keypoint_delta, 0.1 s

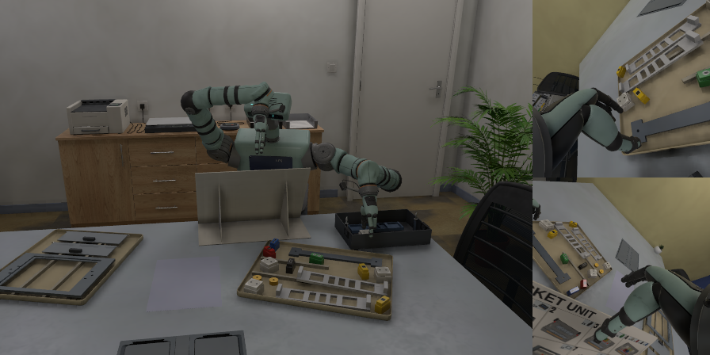R -16 393 1542, 0 100 0, -12 0 -99, 81, tips 13 -10 103, 18 89 104, 3 90 105. L 335 627 1347, -1 100 2, -14 -2 99, 33, tips 13 -8 104, 13 -71 106, 5 -36 62. Base. Camera 742, 0 31 95, 100 0 0

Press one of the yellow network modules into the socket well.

R499499501501501499501501499 L484501447501501501502499492t500500500i501501500m500500500 B500500500
